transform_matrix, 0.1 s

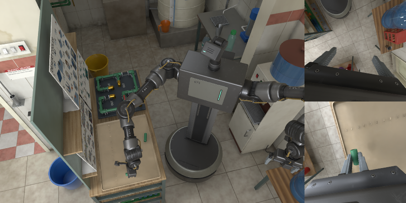R 639 -303 81, 13 -17 -98, -82 -57 -1, 19. L 420 447 398, 0 0 -100, 0 100 0, 110. Camera 1038 70 1549, -53 -25 -81, -38 92 -3
right matrix: 0.558 -0.819 0.130 0.639 -0.801 -0.573 -0.172 -0.303 0.215 -0.008 -0.977 0.081; gripper: 0.019
left matrix: -1.000 0.000 -0.001 0.420 0.000 1.000 -0.001 0.447 0.001 -0.001 -1.000 0.398; gripper: 0.110

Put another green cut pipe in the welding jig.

right matrix: 0.559 -0.820 0.121 0.609 -0.802 -0.572 -0.169 -0.330 0.208 -0.002 -0.978 0.108; gripper: 0.009
left matrix: -1.000 0.000 0.000 0.419 0.000 1.000 0.000 0.446 0.000 0.000 -1.000 0.399
